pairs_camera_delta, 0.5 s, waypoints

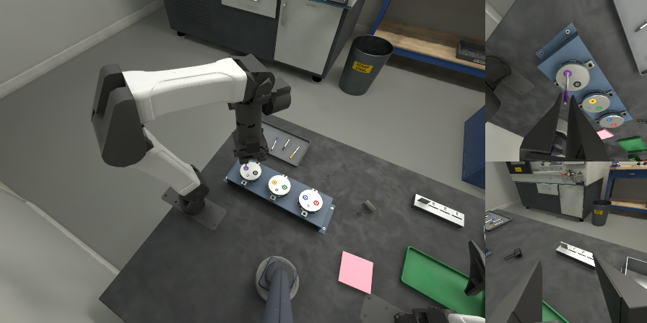R 542 179 489, -5 -65 76, 99 -15 -6, 75. L 11 -16 627, 4 74 67, 98 -15 10, 14. Camera 633, 0 -56 -83

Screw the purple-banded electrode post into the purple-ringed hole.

R: rotation rx=+0.0 ry=+0.1 rz=+0.0 | L: position x=-1 y=+1 z=+3 rotation rx=+0.0 ry=-32.2 rz=-48.0
